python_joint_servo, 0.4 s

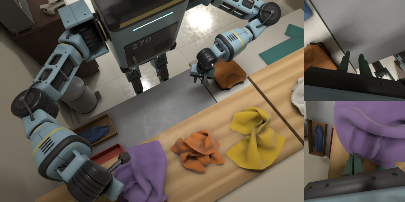R joints 112 48 -85 72 92 -104 -94, 543 -387 394, 0 -1 -100, 88 48 0, 2. L joints 83 46 -100 133 63 -82 49, 282 171 130, 0 0 -100, -65 -76 0, 26. Torso joints 499. Base. Camera 610 -234 1045, -35 13 -93, 47 88 -6
right.servo_j([1.960, 0.845, -1.492, 1.263, 1.608, -1.812, -1.644])
right.gripper.move(0.002)
left.servo_j([1.443, 0.811, -1.748, 2.326, 1.108, -1.434, 0.862])
left.gripper.move(0.026)
torso.move(0.499)
base.move(0.000, 0.000, 0.000)

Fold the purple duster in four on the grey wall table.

right.servo_j([1.965, 0.843, -1.488, 1.263, 1.611, -1.824, -1.623])
right.gripper.move(0.003)
left.servo_j([1.445, 0.811, -1.747, 2.326, 1.108, -1.435, 0.862])
